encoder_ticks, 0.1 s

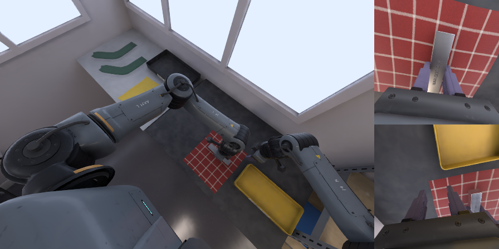R joints 80 21 -103 75 -68 -3 53, 532 -114 87, 0 8 -100, -100 -1 0, 45. L joints 74 8 -107 83 -69 -13 76, 422 8 34, 0 0 -100, 100 2 0, 30. Torso joints 538. Base. Camera 200 41 796, 27 28 -92, 72 -69 0
2954,2291,879,2905,1273,2018,2652,45,2888,2141,827,2988,1268,1896,2910,30,538,0,0,2048

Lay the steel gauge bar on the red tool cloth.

2953,2290,879,2902,1274,2018,2651,45,2873,2133,814,2961,1289,1894,2892,45,539,0,0,2048
